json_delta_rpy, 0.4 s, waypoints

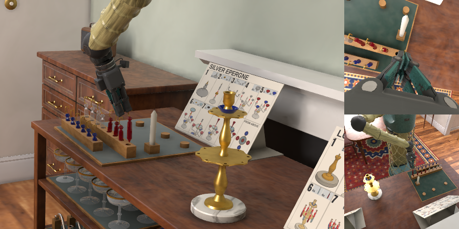R 655 -108 180, 42 1 -91, 2 -100 0, 2. Base. Camera -111 -1728 657, 49 83 -26, 87 -49 7

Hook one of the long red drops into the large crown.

{"arm": {"position": {"x": -8.5, "y": -73.0, "z": 26.2}, "rotation": {"roll": -0.3, "pitch": 0.2, "yaw": -6.1}, "grip": 0.00}}
